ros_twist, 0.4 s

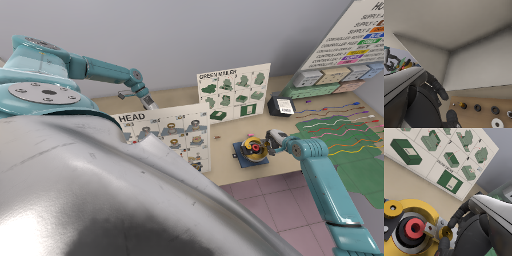R 518 -78 101, 0 -1 -100, 86 51 0, 10, tips 17 29 106, 17 65 108, 7 44 65. L 282 460 106, 0 0 -100, 4 100 0, 11, tips 17 -28 107, 18 -66 107, 6 -44 74. Base. Head 39 58. Camera 86 43 674, 41 33 -85, 63 -78 0

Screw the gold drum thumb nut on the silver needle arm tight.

right_twist: {linear: {x: 0.003, y: 0.000, z: -0.001}, angular: {x: 0.00, y: 0.00, z: 1.70}}
right_gripper: {position: 0.009}
right_thumb: {thumb_x: 0.003, thumb_y: 0.009, thumb_z: 0.000}
right_index: {index_x: -0.002, index_y: 0.002, index_z: 0.000}
right_middle: {middle_x: -0.002, middle_y: 0.000, middle_z: 0.025}
left_twist: {linear: {x: 0.000, y: 0.000, z: 0.000}, angular: {x: 0.00, y: 0.00, z: 0.00}}
left_gripper: {position: 0.012}
left_thumb: {thumb_x: 0.000, thumb_y: 0.000, thumb_z: 0.000}
left_index: {index_x: 0.000, index_y: 0.000, index_z: 0.000}
left_middle: {middle_x: 0.000, middle_y: 0.000, middle_z: 0.000}
cmd_vel: {linear: {x: 0.000, y: 0.000}, angular: {z: 0.000}}
head: {pan: 0.00, tilt: 0.00}
